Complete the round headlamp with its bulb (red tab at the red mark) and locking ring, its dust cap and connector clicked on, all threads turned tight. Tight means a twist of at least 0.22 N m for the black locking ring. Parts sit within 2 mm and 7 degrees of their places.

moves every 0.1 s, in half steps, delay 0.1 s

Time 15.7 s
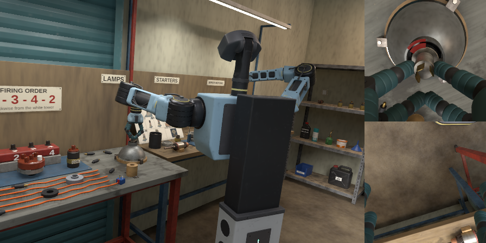C511 R582557618500600500409500458112t519434631i519566631m481566631r481434631e647493578 L443596608498600500595502530016t519515630i519483631m481494627r481506627e447530532

L501518498
L501512498
hold
hold
hold
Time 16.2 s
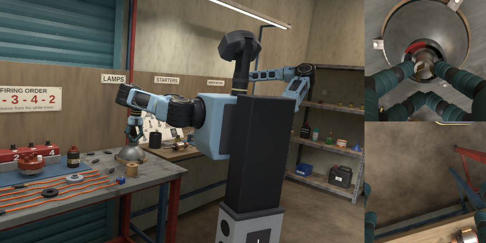C511 R582557618500600500409500458112t519434631i519566631m481566631r481434631e647493578 L443598608498600500595502530016t519515630i519483631m481494627r481506627e448532532

hold
hold
L500502496
hold
hold
L499502497
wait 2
L499500497t500489497i500520492m500509496r500491496
L499494497t500496499i500507498m500503499r500497499
L499480497t500501500i500499500m500499500r500501500
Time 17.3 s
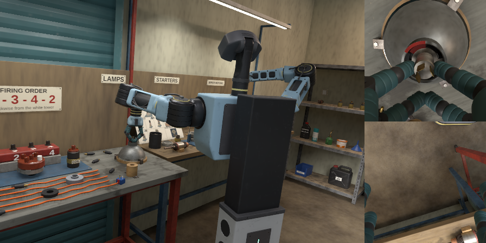C511 R582557618500600500409500458112t519434631i519566631m481566631r481434631e647493578 L443598608498600500595502530016t519515630i519483631m481494627r481506627e447532532

L498462495500498500500t500503500i500497500m500497500r500503500
L491440475500486500500t500505500i500495500m500495500r500505500
L479430447500472500500t500518500i500483500m500479503r500521503
L461450410500454500500t500528500i500472500m500466504r500534504
L445482380500442500500t500536500i500464499m500456503r500544503
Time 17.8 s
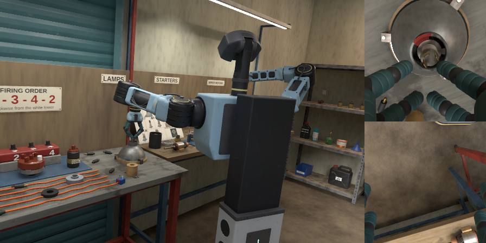C511 R582557618500600500409500458112t519434631i519566631m481566631r481434631e647493578 L442591606498600500593502536029t519522631i519477631m481488628r481512628e445528529

L436508359498436499500t500531500i500469499m500460501r500540501e449498373
L431520352499434497500i500479499
L433524349499432497500
L433526349499432497500m500494499r500506499
L434528347498430499500
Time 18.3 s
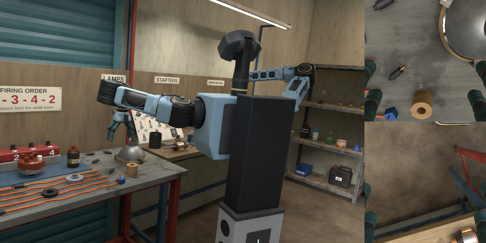C511 R581557618500600500409500458112t519434631i519566631m481566631r481434631e647493578 L429590580498600500571501571108t519562631i519438631m481440632r481560631e435528504

L434528347498430499500
L434528347498430499500m500499500r500501500
L433526349498432499500
L433526349498432499500
L433526349500432500500
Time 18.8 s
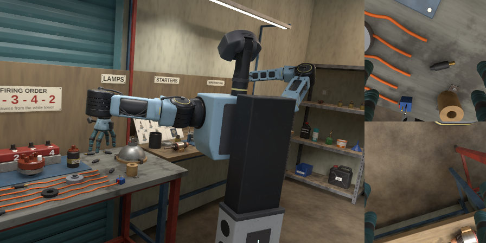C511 R581557618500600500409500458112t519434631i519566631m481566631r481434631e647493578 L415596551499600500531500595110t519563631i519437631m481437631r481563631e435535477

L432526346500430500500
L431526348499430502500e543540414
L432526346497430501500e543540426
L433526349498432499500
L434528347500432500500
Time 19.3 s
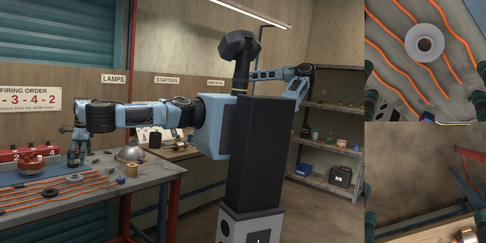C511 R581557618500600500409500458112t519434631i519566631m481566631r481434631e647493578 L401601522500600500485500599110t519563631i519437631m481437631r481563631e443543457

L435530350500432500500
L442540365499436502500
L453550387497444501500e517516482
L469554423497456501500e509512491
L481546455499470502500
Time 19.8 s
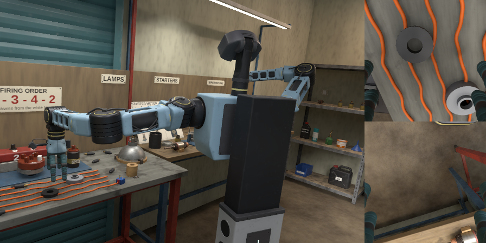C511 R581557617500600500409500458112t519434631i519566631m481566631r481434631e647493578 L388609493501600501441500581110t519563631i519437631m481437631r481563631e450548448

L493530480499482502500
hold
L502504497
hold
hold
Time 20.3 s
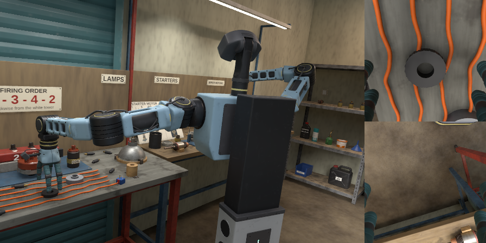C511 R581557618500600500409500458112t519434631i519566631m481566631r481434631e647493578 L386614489500600500433500574110t519563631i519437631m481437631r481563631e450548448

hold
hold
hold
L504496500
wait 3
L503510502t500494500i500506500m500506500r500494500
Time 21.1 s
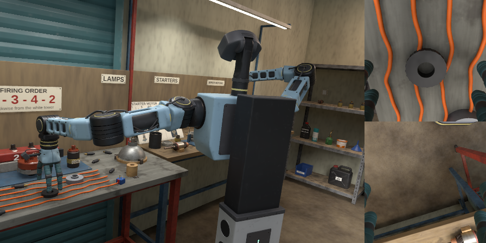C511 R581557618500600500409500458112t519434631i519566631m481566631r481434631e647493578 L386614489500600500433500574110t519563631i519437631m481437631r481563631e450548448

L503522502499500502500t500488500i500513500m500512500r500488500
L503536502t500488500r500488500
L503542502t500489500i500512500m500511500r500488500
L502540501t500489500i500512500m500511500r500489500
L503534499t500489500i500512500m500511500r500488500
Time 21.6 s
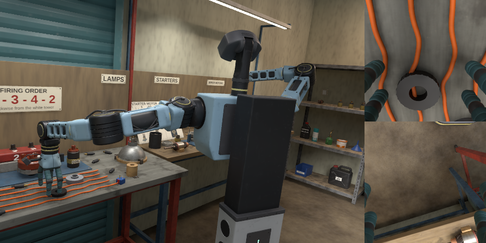C511 R581557618500600500409500458112t519434631i519566631m481566631r481434631e647493578 L387620490500600500433500574082t519549631i519450631m481450631r481550631e449548449

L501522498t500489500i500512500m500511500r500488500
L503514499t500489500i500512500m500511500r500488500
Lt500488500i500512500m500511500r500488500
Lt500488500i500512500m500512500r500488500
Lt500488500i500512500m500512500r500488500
